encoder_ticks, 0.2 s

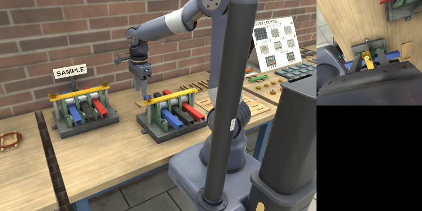R joints -22 17 93 0 69 110, 416 149 199, -1 0 -100, 100 3 -1, 46. Torso joints 484. Base. Camera -390 532 633, 75 -44 -50, -50 -86 0
1796,2245,3110,2052,2838,3303,46,484,0,0,2048

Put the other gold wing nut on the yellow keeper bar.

1796,2245,3110,2052,2838,3302,46,484,-1,-1,2048
